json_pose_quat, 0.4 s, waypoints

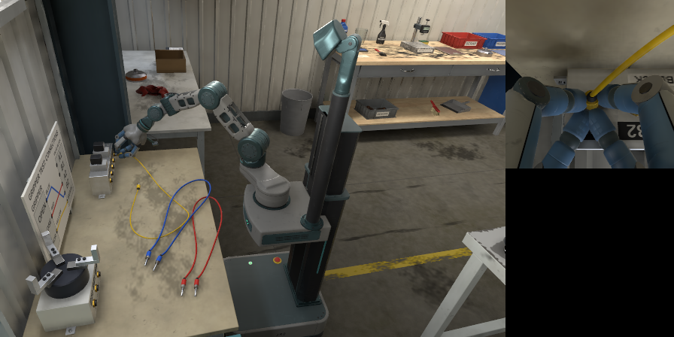R 697 -351 63, 69 4 -72, 47 74 49, 5, tips 0 -16 155, 21 0 157, 0 8 151, -9 0 151. Base. Camera 416 1074 928, -20 -80 -56, -98 19 7
{"arm": {"position": [0.697, -0.351, 0.063], "rotation": [0.341, 0.329, 0.868, 0.152], "gripper": 0.005, "thumb": [0.000, -0.016, 0.155], "index": [0.021, 0.000, 0.157], "middle": [0.000, 0.008, 0.151], "ring": [-0.009, 0.000, 0.151]}, "base": [0.000, 0.000, 0.000]}

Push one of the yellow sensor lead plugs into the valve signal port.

{"arm": {"position": [0.695, -0.350, 0.065], "rotation": [0.340, 0.328, 0.868, 0.153], "gripper": 0.013, "thumb": [0.000, -0.021, 0.155], "index": [0.026, 0.000, 0.158], "middle": [0.000, 0.013, 0.152], "ring": [-0.014, 0.000, 0.152]}}
